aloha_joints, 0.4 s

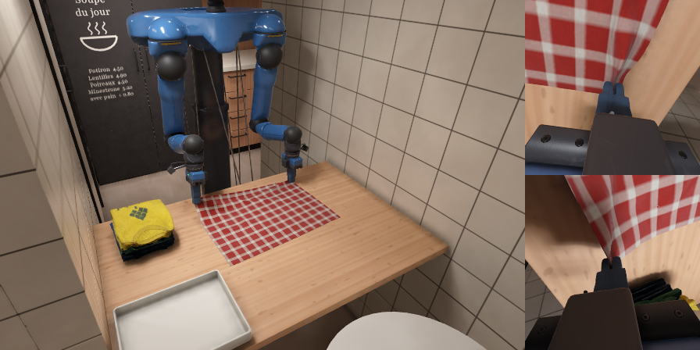R joints 0 -24 138 -7 -100 -93, 327 -243 68, 25 -12 -96, 97 2 25, 2. L joints 0 -21 129 0 -107 -86, 307 217 22, 3 0 -100, -100 -6 -3, 3. Torso joints 667. Base. Camera 1379 -525 829, -75 41 -52, 48 88 1
[-0.001, -0.360, 2.257, -0.004, -1.867, -1.509, 0.03, 0.004, -0.416, 2.415, -0.123, -1.745, -1.617, 0.02, 0.667, 0.000, 0.000, 0.000]

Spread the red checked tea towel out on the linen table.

[0.008, -0.367, 2.366, -0.003, -1.884, -1.517, 0.06, 0.003, -0.374, 2.454, -0.123, -1.801, -1.645, 0.00, 0.667, 0.000, 0.000, 0.000]
